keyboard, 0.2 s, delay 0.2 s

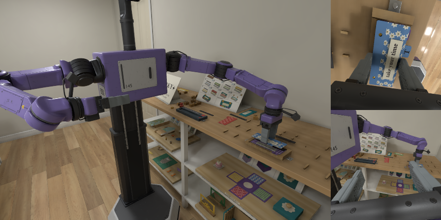R -169 178 588, 71 7 70, 69 -23 -69, 94. L 461 445 756, 0 100 1, -83 0 -55, 55. Base. Camera 505, -2 35 94, 100 5 0

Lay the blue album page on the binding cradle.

L> f5 x10
